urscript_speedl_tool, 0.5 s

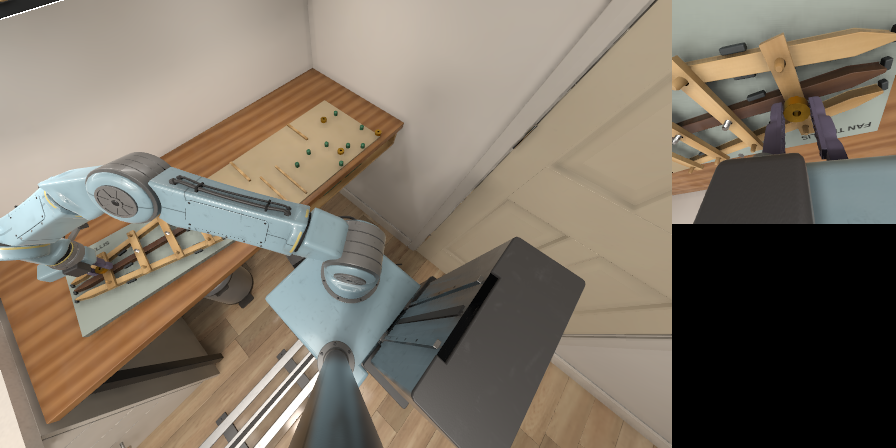R -642 611 167, 0 100 0, -86 0 -51, 25. Base. Camera 1546, 0 90 44, 100 0 0

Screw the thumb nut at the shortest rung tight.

speedl(in_tool([0.018, 0.010, 0.000, 0.00, 0.00, 1.74]), a=5)
rq_move(254)
set_base([0.000, 0.000, 0.000])
